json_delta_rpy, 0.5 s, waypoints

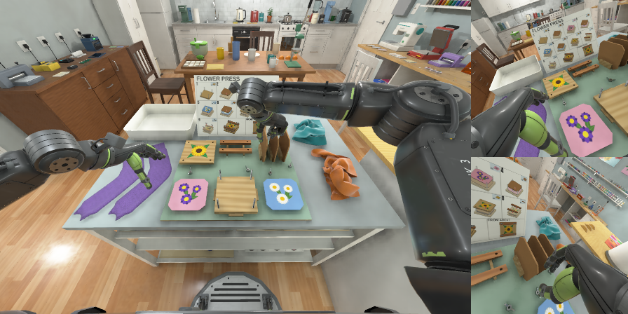R 552 -111 985, 8 2 -100, 57 -82 3, 31, tips 15 23 124, 24 69 126, 6 69 125, -10 40 66, -21 39 59. L 417 252 961, 0 -35 -94, -100 -1 0, 96, tips 15 12 123, 21 -106 124, 4 -106 125, -13 -107 122, -28 -104 102. Base. Head 0 46. Camera 103 2 1342, 70 0 -72, 0 -100 0

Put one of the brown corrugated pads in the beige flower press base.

{"right": {"position": {"x": 81.9, "y": -17.3, "z": -21.0}, "rotation": {"roll": 2.8, "pitch": -2.1, "yaw": -34.3}, "grip": 0.25, "thumb": {"thumb_x": 0.0, "thumb_y": 3.5, "thumb_z": 0.0}, "index": {"index_x": 0.0, "index_y": -2.3, "index_z": -1.0}, "middle": {"middle_x": 0.0, "middle_y": -2.7, "middle_z": -0.5}, "ring": {"ring_x": -0.1, "ring_y": 0.2, "ring_z": -0.1}, "little": {"little_x": 0.5, "little_y": -0.3, "little_z": 0.4}}, "left": {"position": {"x": -0.2, "y": 0.0, "z": 0.1}, "rotation": {"roll": 0.0, "pitch": -0.1, "yaw": 0.0}}, "base": {"forward": -0.1, "left": -0.2, "turn_left": 0.0}, "head": {"pan": 0.1, "tilt": 0.0}}
